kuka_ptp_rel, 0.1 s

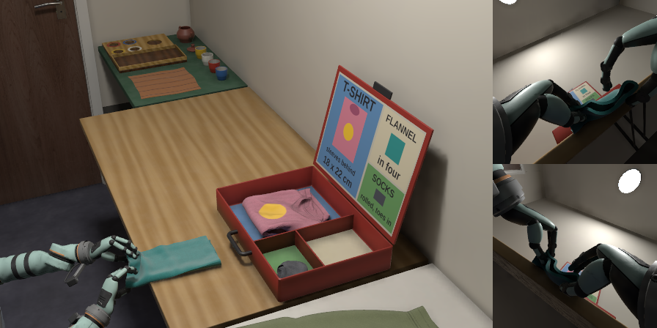R joints 13 1 -17 104 -41 19 33, 535 -23 787, 83 50 -24, 21 12 97, 27, tips 13 17 105, 17 55 106, 4 59 106. L joints 18 10 -20 111 -32 -6 46, 560 46 801, 82 -42 -39, -37 13 -92, 0, tips 12 -29 105, 18 -41 105, 3 -42 107. Torso joints 125. Base. Camera 344 -1329 1882, 32 80 -51, 93 -38 -2

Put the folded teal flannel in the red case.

R: PTP_REL {A1 -0.14, A2 0.23, A3 -0.24, A4 0.64, A5 0.22, A6 -1.17, A7 0.68}
R: GRIP(16.8)
R: SET_thumb({thumb_x 0.0, thumb_y 1.2, thumb_z 0.0})
R: SET_index({index_x 0.0, index_y -1.9, index_z 0.0})
R: SET_middle({middle_x 0.0, middle_y -1.8, middle_z 0.0})
